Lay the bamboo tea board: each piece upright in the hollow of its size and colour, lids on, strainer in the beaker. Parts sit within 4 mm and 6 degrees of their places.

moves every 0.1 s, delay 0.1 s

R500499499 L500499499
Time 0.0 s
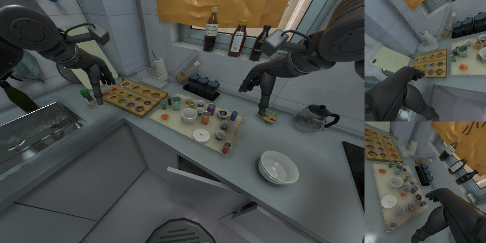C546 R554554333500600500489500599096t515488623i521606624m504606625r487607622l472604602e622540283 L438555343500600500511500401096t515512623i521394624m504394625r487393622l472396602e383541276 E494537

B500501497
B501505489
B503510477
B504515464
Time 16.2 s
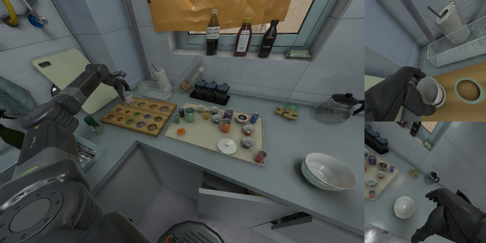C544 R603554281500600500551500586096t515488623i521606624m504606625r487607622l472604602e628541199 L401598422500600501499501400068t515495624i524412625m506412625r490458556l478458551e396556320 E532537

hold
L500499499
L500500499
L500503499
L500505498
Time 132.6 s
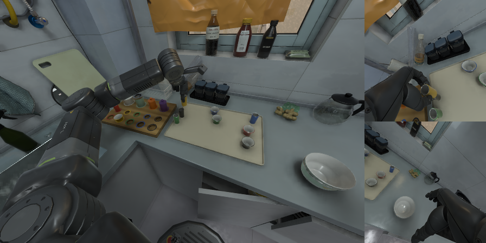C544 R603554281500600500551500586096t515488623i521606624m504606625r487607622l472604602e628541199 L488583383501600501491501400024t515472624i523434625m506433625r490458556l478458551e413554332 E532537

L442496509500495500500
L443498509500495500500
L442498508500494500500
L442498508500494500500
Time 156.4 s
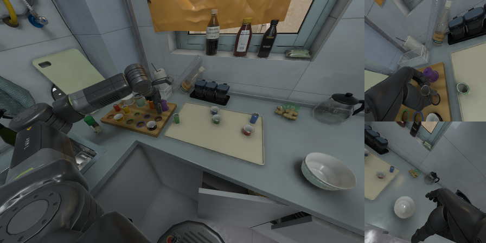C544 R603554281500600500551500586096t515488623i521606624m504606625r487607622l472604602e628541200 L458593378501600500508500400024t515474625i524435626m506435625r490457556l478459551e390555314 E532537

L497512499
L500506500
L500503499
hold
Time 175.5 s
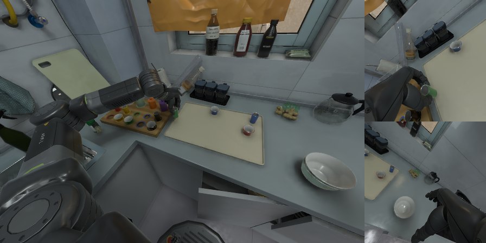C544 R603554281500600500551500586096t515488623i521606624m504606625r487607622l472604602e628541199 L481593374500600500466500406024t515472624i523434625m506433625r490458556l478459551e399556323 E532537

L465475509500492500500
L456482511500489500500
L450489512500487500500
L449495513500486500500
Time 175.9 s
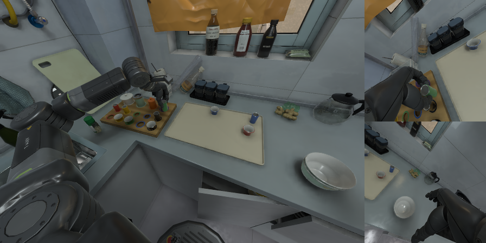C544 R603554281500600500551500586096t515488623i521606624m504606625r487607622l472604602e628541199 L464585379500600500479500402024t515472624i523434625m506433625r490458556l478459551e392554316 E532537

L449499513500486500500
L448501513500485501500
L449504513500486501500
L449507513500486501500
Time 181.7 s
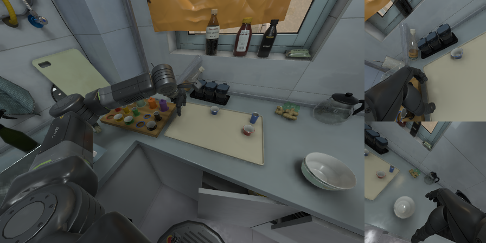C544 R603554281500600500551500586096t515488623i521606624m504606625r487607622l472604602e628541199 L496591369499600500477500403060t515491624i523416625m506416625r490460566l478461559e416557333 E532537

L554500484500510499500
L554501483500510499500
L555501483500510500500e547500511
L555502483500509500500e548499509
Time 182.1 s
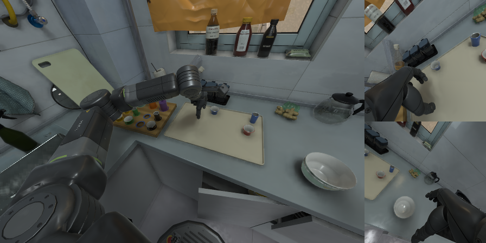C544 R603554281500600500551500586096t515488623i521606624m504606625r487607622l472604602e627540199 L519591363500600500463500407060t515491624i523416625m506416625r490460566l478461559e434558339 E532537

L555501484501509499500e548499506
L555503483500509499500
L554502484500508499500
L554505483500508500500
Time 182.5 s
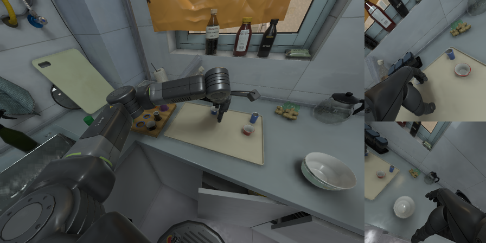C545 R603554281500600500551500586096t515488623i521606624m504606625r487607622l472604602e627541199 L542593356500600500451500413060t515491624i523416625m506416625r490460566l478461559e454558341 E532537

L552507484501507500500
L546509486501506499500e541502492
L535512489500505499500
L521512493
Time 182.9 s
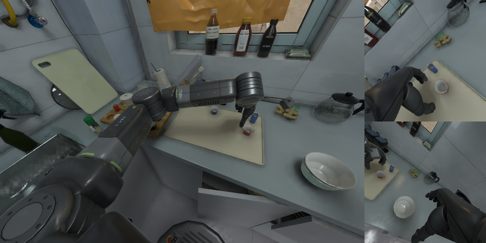C544 R603554281500600500551500586096t515488623i521606624m504606625r487607622l472604602e627541199 L563597350499600500443500418060t515491624i523416625m506416625r490460566l478461559e471559338 E532537

L508512497
L501509499
L498505500
L498502500
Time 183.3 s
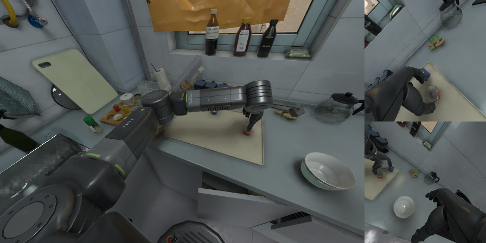C544 R603554281500600500551500586096t515488623i521606624m504606625r487607622l472604602e627541199 L567601349500600500442500419060t515491624i523416625m506416625r490460566l478461559e473562337 E532537

hold
hold
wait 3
L498499500
L497499500
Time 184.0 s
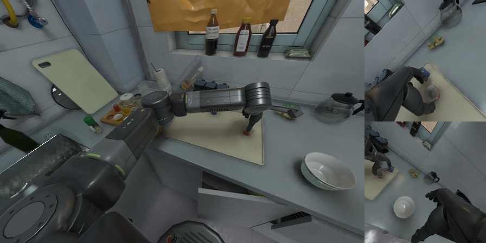C544 R603554281500600500551500586096t515488623i521606624m504606625r487607622l472604602e627541199 L567602349500600500442500419060t515491624i523416625m506416625r490460566l478461559e473562337 E532537

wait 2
L499498500
hold
L499501500
L499507499
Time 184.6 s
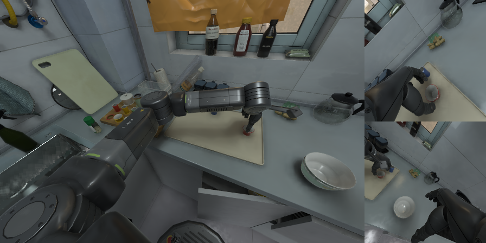C544 R603554281500600500551500586096t515488623i521606624m504606625r487607622l472604602e627541199 L566602349500600500442500419060t515491624i523416625m506416625r490460566l478461559e473562337 E532537

L499512499
L499513500
L499512500t500497500i500501500m500501500
L499509500t500492500i500503500m500503500r500500499l501500499
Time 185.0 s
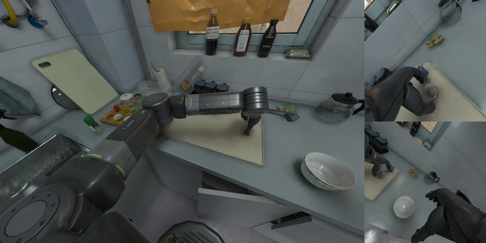C544 R603554281500600500551500586096t515488623i521606624m504606625r487607622l472604602e627541199 L567607349500600500442500419060t515491624i523416625m506416625r490460566l478461559e473565337 E532537

L499505499t500498500i500501500m500501500r499500500l501500500
Li500501500m500501500
hold
Lt500498500i500502500m500502500
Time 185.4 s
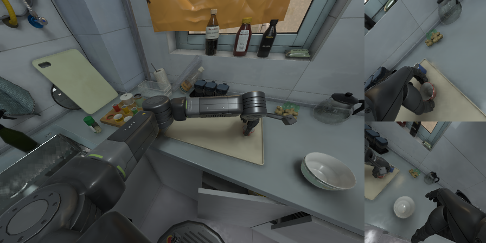C544 R603554281500600500551500586096t515488623i521606624m504606625r487607622l472604602e627541199 L567609349500600500442500419055t515488624i523418625m506418625r490460566l479461559e473566337 E532537

Lt500492500i500508500m500508500r501500500
Lt500488500i500512500m500512500
Lt500489500i500512500m500512500
Lt500499500i500500499m500500499
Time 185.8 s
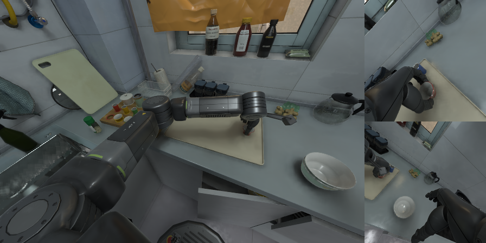C544 R603554281500600500551500586096t515488623i521606624m504606625r487607622l472604602e627541199 L567609349500600500442500419039t515481625i524427626m506427626r490460566l479461559e473566337 E532537

Lt501494498i500500499m500500498r500500498l500500498
Lt501488497i499502499m500502498r500500497l500500497
L498496500t501490498m500504499l501500497
L498492500t500491499i499506500m500506499r500500497l501499497
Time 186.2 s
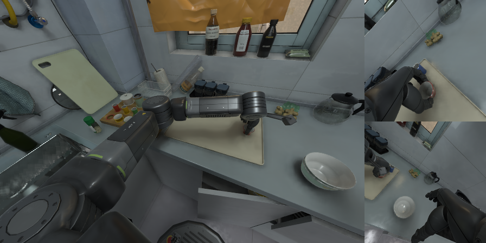C544 R603554281500600500551500586096t515488623i521606624m504606625r487607622l472604602e627541199 L566609349500600500442500419038t516478624i523425625m506425625r491460564l479461557e473566337 E532537

L499486500r500500497
L499481500m500507499l500500498e501488501
L499482500t500490498m500506499r499500497l500500498
L499486500
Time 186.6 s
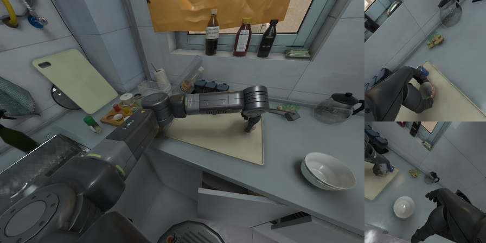C544 R603554281500600500551500586096t515488623i521606624m504606625r487607622l472604602e627541199 L566603350500600500442500419038t515479624i523427626m506426625r490460560l479460554e473562337 E532537

L499492499i500505499m500505499r500499497l500499498
hold
hold
Lr499499499l500499499
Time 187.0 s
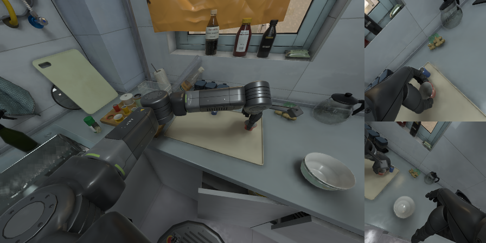C544 R603554281500600500551500586096t515488623i521606624m504606625r487607622l472604602e627541199 L567601349500600500442500419038t515479624i524427625m506426625r490459557l479459551e473562337 E532537

hold
L497497500
L494493501t501490499r500499499
L484489503500499500500
L471487506500497500500
L457487509500495500500
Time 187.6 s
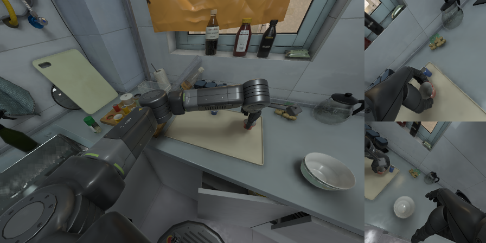C544 R603554281500600500551500586096t515488623i521606624m504606625r487607622l472604602e627541199 L562599350500600500443500418038t515479624i524427625m506426625r490458556l478459551e467560339 E532537

L449488510500494499500e456495508
L445491511500493500500e451495506
L445493511500493500500
L445493511500492500500
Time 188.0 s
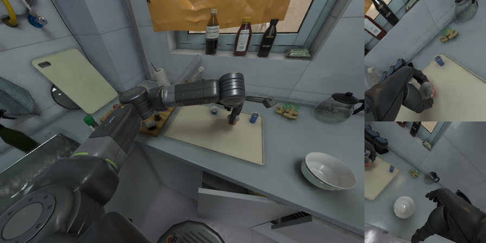C545 R603554281500600500551500586096t515488623i521606624m504606625r487607622l472604602e627540199 L542594354501600500450501413038t515479624i524427625m506426625r490458556l478459551e448558341 E532537

L444495511500492500500
L443495512500492500500
L444496512499491500500e452496489
L445496511499491500500e452494486
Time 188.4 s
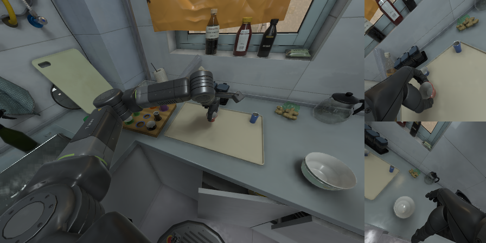C545 R603554281500600500551500586096t515488623i521606624m504606625r487607622l472604602e627540199 L519592359501600501461501408038t515479624i524427625m506426625r490458556l478459551e428558337 E532537

L445496511500491500500
L445497511500491501500
L444496512500491501500
L444496511500491500500
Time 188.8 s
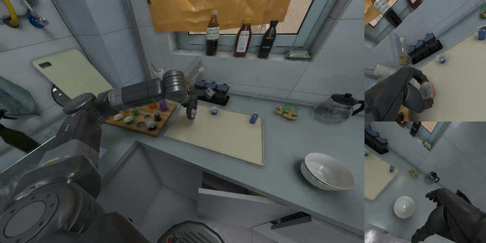C544 R603555281500600500551500586096t515488623i521606624m504606625r487607622l472604602e628541199 L497592364501600501473501404038t515479624i524427625m506426625r490458556l478459551e409557330 E532537

L445496511500491500500t502490498r500499499
L445496511500490500500
L445496511500490500500
L445496511500490500500
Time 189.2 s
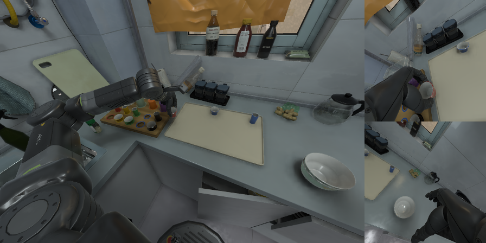C544 R603554281500600500551500586096t515488623i521606624m504606625r487607622l472604602e628541199 L474591369501600501487501401038t516479624i524427625m506426625r490457556l478459551e394555318 E532537

L445496511500490500500
L444496511500491500500
L445496511500491500500
L445496511501491500500
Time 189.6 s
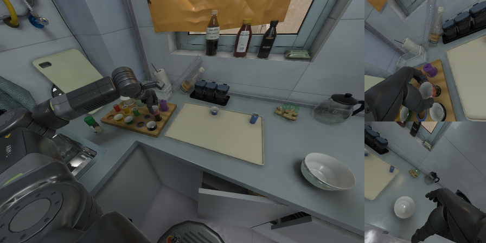C544 R603554282500600500551500586096t515488623i521606624m504606625r487607622l472604602e628541200 L451590374502600501500501400038t516479624i524427625m506426625r490457556l478459551e383552305 E532537

L445496511501491500500e483496473
L446496511500491500500
L445496511500491500500
L445498511500492500500
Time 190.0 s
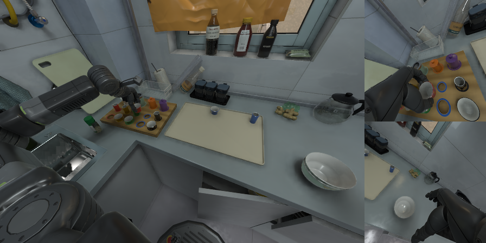C545 R603554281500600500551500586096t515488623i521606624m504606625r487607622l472604602e628541200 L428588378502600501513501401038t516479624i524427625m506426625r490457556l478459551e377550294 E532537

L445499511501492500500
L446501511501492500500e494500486
L446503511500492501500
L448507511500493501500
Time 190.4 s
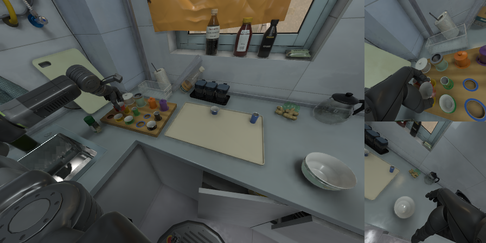C544 R603554281500600500551500586096t515488623i521606624m504606625r487607622l472604602e628541200 L405589383502600502524501403038t516479624i524427625m506426625r490457556l478459551e374549288 E532537

L450514510500494500500t499490498
L458518508501495500500
L472522505501496500500
L486521502
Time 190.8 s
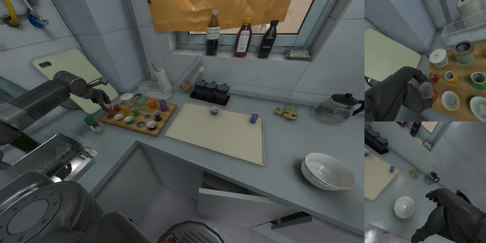C544 R603554281500600500551500586096t515488623i521606624m504606625r487607622l472604602e628541200 L386595387502600502532501405038t515479624i524427625m506426625r490457556l478459551e374549286 E532537

L495515501
L499509500500500501500
L502505500
L502502499
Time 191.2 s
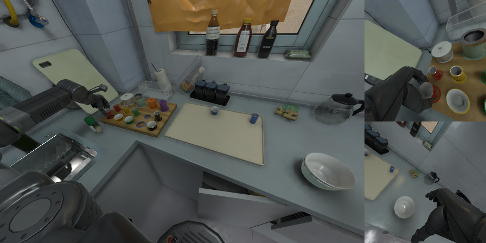C544 R603554281500600500551500586096t515488623i521606624m504606625r487607622l472604602e628541200 L384602387502600502533501406038t515479624i524427625m506426625r490457556l478459551e374548286 E532537

hold
Lt502490499
hold
hold
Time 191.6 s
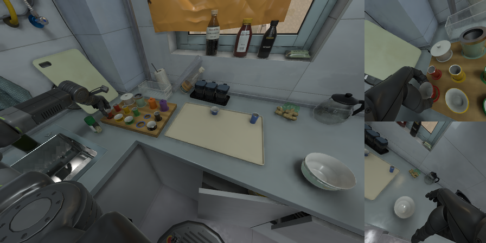C544 R603554281500600500551500586096t515488623i521606624m504606625r487607622l472604602e628541200 L384602387502600502533501406038t515479624i524427625m506426625r490457556l478459551e374548286 E532537

hold
hold
L502499499
hold
hold
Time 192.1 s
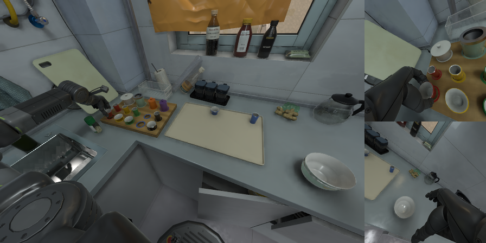C544 R603554281500600500551500586096t515488623i521606624m504606625r487607622l472604602e628541200 L384602387502600502533501406038t516479625i524427625m506426625r490457556l478459551e374548286 E532537

L501498499
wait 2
L500501499
L500504499
L500507499
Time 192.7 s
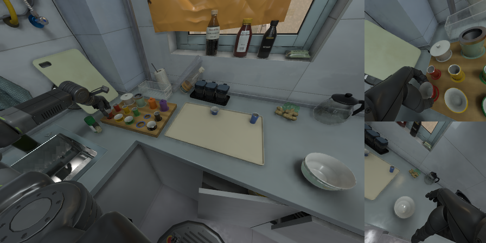C544 R603554281500600500551500586096t515488623i521606624m504606625r487607622l472604602e628541200 L384603387502600502533501406038t516479625i524427625m506426625r490457556l478459551e374548286 E532537

L500508500
L501507500t500490498
L501505499t500492498i499504499m500504499
L501502499t500497500i500501500m500501500
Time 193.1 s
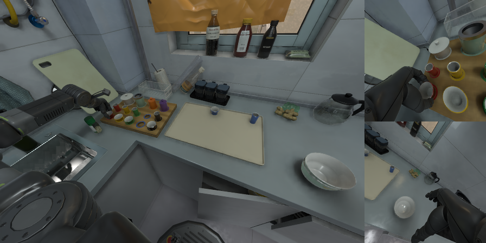C544 R603554281500600500551500586096t515488623i521606624m504606625r487607622l472604602e628541200 L384607387502600502533501406038t516479624i524427625m506426625r490457556l478459551e374548286 E532537

Lt500501500i500499500m500499500
Lt500501500i500499500m500499500
Lt500502500i500498500m500498500
Lt500502500i500498500m500498500
Lt500506500i500495500m500495500r500501501l500501501
Lt500509500i500492500m500492500r500501502l501502503
